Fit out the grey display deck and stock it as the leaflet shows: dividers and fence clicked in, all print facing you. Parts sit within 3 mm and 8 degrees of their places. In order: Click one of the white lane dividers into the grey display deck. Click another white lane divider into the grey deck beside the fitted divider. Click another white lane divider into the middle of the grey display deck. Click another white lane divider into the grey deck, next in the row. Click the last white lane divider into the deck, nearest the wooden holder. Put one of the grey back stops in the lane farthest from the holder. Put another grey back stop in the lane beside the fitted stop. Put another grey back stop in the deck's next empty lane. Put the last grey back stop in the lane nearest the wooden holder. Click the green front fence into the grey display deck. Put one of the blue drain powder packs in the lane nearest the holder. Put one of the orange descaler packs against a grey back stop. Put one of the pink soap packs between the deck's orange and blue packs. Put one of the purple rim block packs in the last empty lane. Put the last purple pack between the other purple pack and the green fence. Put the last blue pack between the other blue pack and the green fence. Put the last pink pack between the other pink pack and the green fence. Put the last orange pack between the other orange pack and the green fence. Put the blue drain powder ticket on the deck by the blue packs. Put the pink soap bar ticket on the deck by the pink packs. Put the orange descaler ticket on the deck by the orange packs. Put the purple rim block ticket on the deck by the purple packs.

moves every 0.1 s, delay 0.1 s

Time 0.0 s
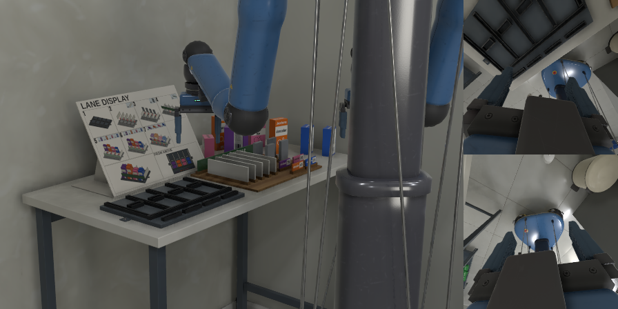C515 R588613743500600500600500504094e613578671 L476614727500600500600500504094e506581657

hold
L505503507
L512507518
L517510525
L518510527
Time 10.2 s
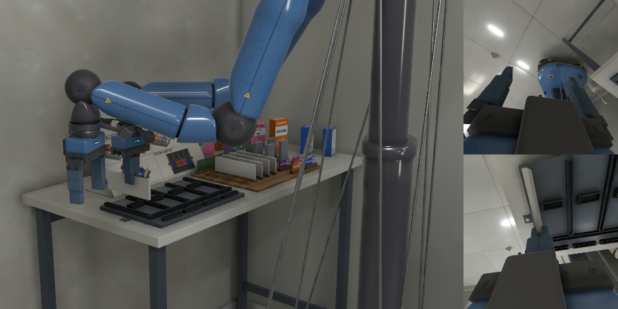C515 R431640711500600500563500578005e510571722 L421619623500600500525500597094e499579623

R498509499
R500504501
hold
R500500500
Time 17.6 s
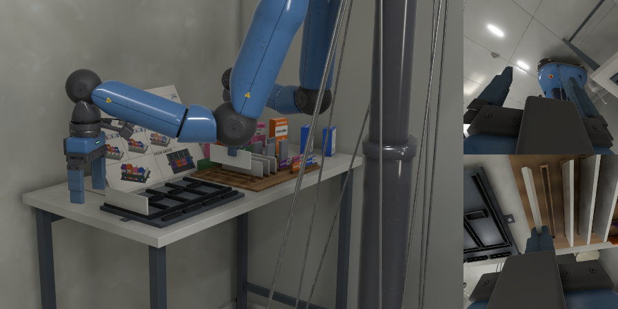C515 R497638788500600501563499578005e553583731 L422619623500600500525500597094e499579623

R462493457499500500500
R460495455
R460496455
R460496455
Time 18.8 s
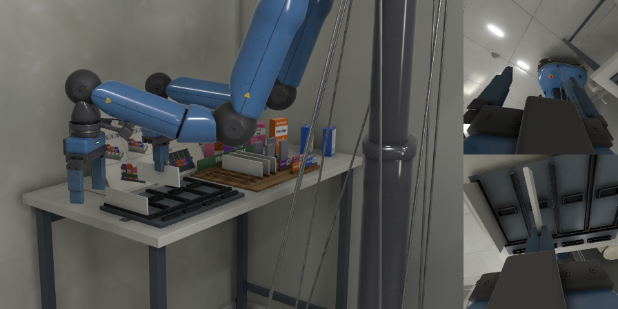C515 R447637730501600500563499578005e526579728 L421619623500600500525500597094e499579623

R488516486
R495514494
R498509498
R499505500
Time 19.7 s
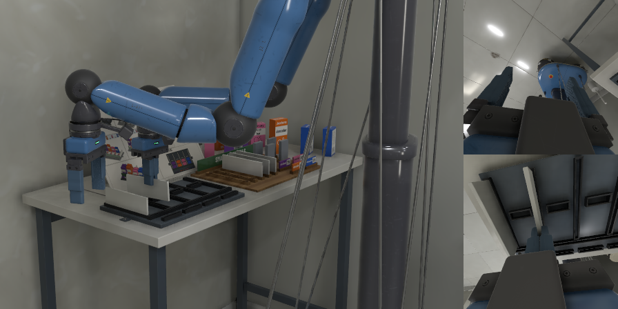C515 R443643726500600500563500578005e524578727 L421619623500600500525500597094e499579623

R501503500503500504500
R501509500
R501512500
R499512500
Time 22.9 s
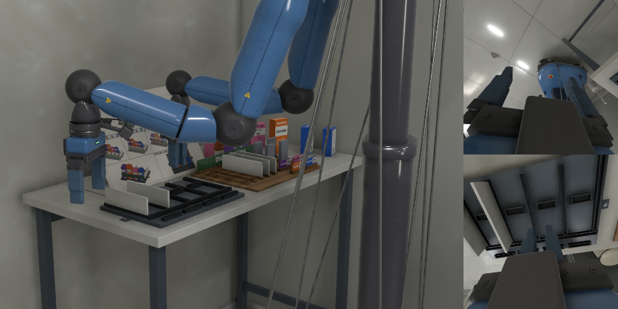C515 R464635751496600502563501578019e544583731 L421619623500600500525500597094e499579623

R542499547500500499500
R542500548500500498500
R541500548
R542501548500500499500
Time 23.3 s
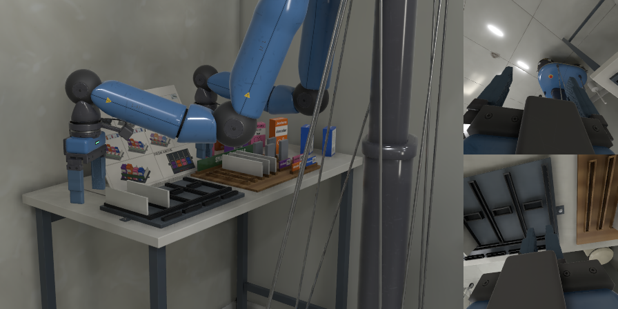C515 R483635772498600501563501578019e552583730 L421619623500600500525500597094e499579623

R542501548500500499500
R542502548500500498500
R539504546500500498500
R536507543
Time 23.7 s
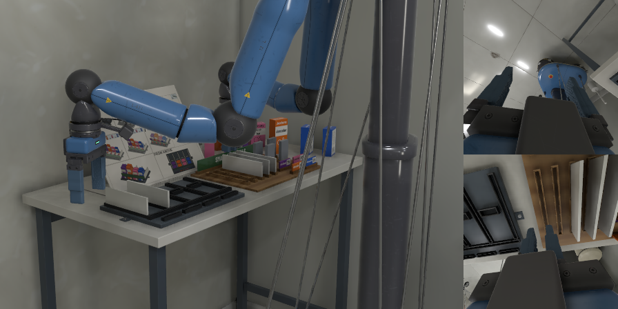C515 R501636793499600500563501578019e553583732 L421619623500600500525500597094e499579623

R528511533
R519514521500500498500
R509513511
R503510504
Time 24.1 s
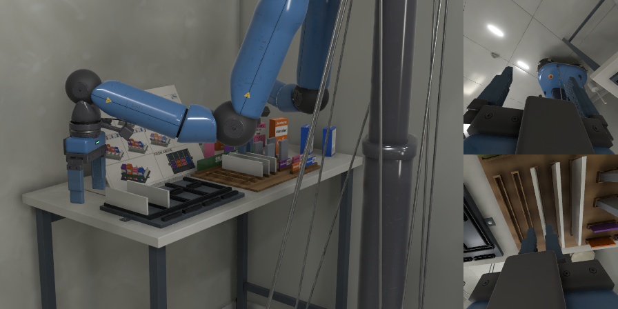C515 R509641803500600499563500578019e551583736 L421619623500600500525500597094e499579623

R501505501
hold
R500500500
hold
R500502500
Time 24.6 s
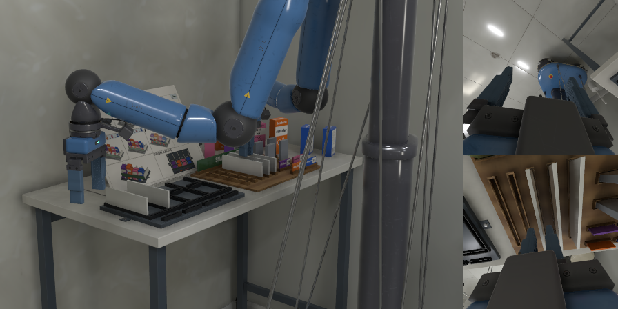C515 R510642804500600500563500578019e551583736 L421619623500600500525500597094e499579623

R500512500
R500522499
R500520499
R500512500500500501481
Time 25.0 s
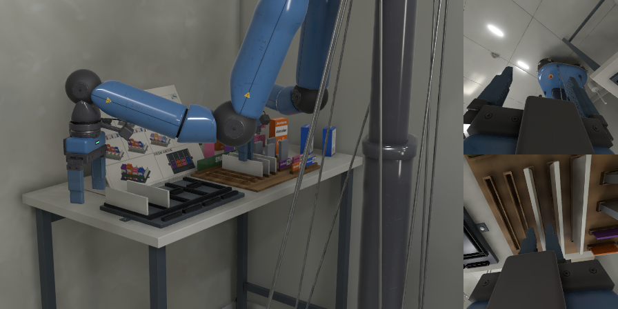C515 R510648804500600500563500578019e551583736 L421619623500600500525500597094e499579623

R500505500
R500501500
hold
hold
hold
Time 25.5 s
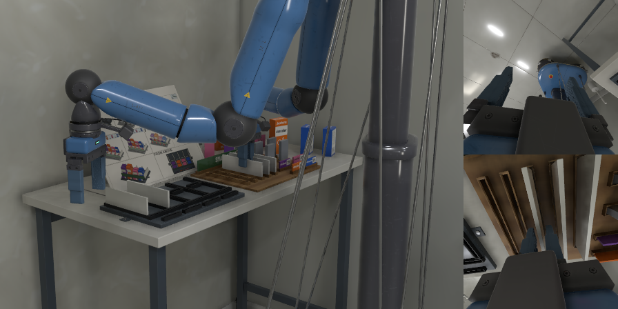C515 R509651803500600500563500578019e551583736 L421619623500600500525500597094e499579623

hold
hold
hold
hold
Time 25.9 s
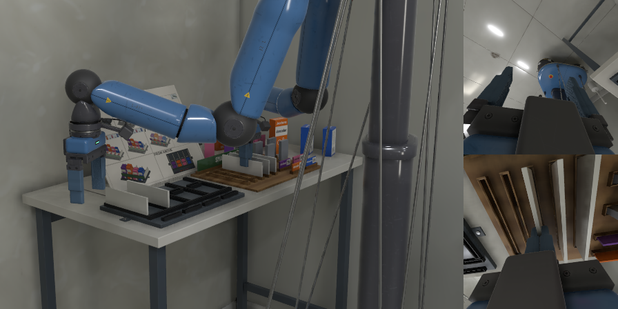C515 R509651804500600500563500578005e551583736 L421619623500600500525500597094e499579623

R500498500
R500489500
R500479499
R497476495
R492477490
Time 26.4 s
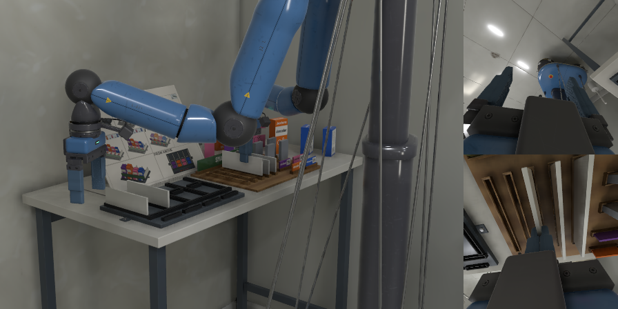C515 R509645803500600500563500578005e552583735 L421619623500600500525500597094e499579623

R483482481
R474486471
R466490462
R460493456
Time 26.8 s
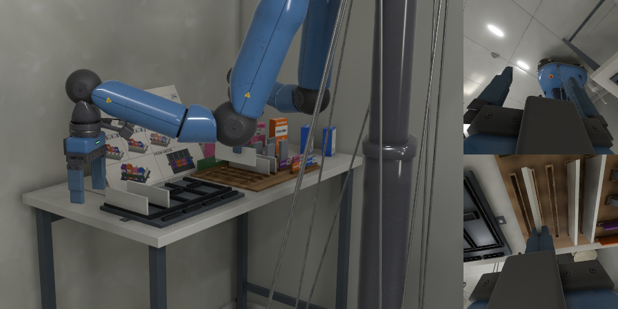C515 R500637793500600500563500578005e552583732 L421619623500600500525500597094e499579623

R459495453
R459495453
R458496453
R458497453
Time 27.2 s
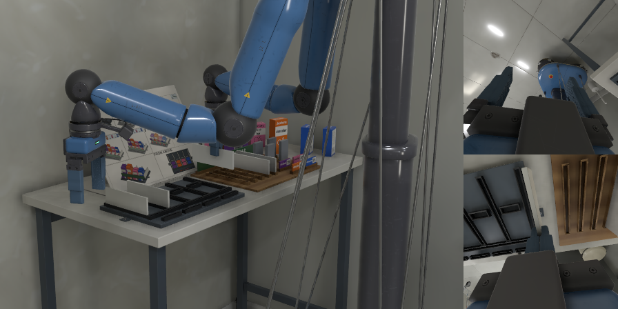C515 R484635775500600501563499578005e551583731 L421619623500600500525500597094e499579623

R459499453
R459500454
R463503459
R468507465
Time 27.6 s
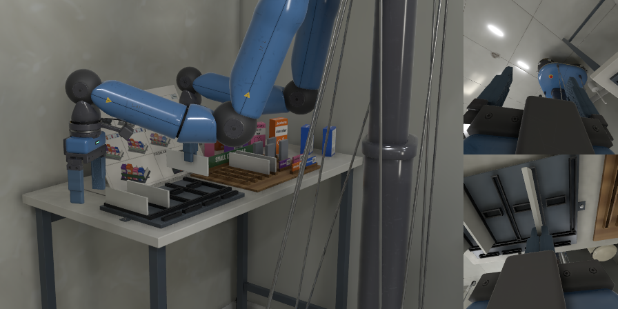C515 R467635754500600500563500578005e543583732 L421619623500600500525500597094e499579623

R478513475
R487517486
R494515494
R498510498
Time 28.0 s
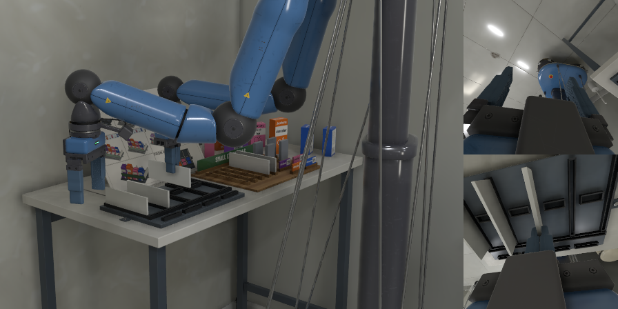C515 R456641742500600500563500578005e535581731 L421619623500600500525500597094e499579623

R500505499
hold
hold
hold
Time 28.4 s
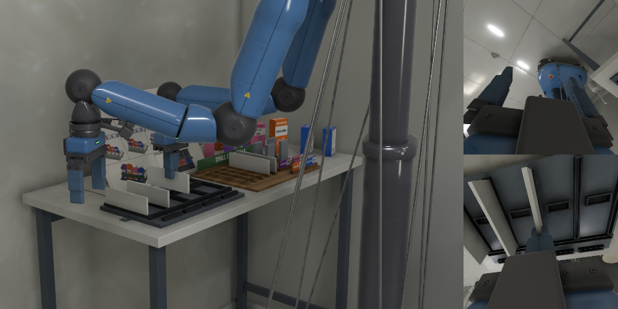C515 R456643741500600500563500578005e535581731 L421619623500600500525500597094e499579623

R500506501501500500500
R500512501
R500514500
R500513500
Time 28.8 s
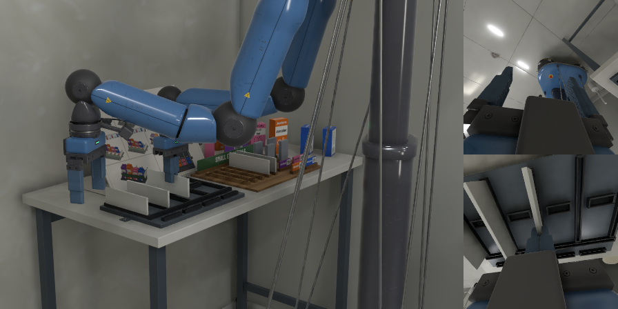C515 R456648742500600501563500578005e535581731 L421619623500600500525500597094e499579623

R501513500
R500511500
R501509500
hold
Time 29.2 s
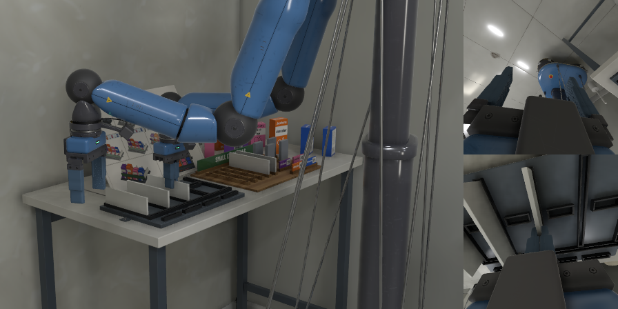C515 R456650742500600500563500578005e534581731 L422618623499600500525500597094e499579623

hold
hold
R501503500
R500498500
